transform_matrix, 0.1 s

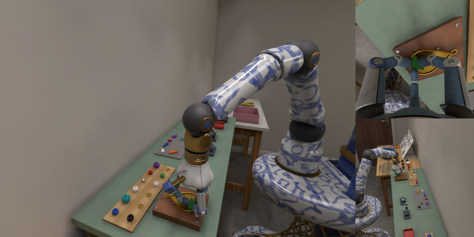R 442 355 31, 1 0 -100, 48 -88 1, 16, tips 0 -16 132, 15 8 133, -14 7 132. Base. Camera 397 710 405, 24 -92 -32, -97 -25 1
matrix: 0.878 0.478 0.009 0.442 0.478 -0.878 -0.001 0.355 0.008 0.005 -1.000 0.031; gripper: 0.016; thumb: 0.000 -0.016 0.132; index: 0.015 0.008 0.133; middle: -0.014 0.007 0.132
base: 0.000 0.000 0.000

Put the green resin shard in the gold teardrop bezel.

matrix: 0.878 0.478 0.009 0.442 0.478 -0.878 0.000 0.355 0.008 0.005 -1.000 0.032; gripper: 0.001; thumb: 0.000 -0.014 0.131; index: 0.011 0.006 0.130; middle: -0.011 0.007 0.130
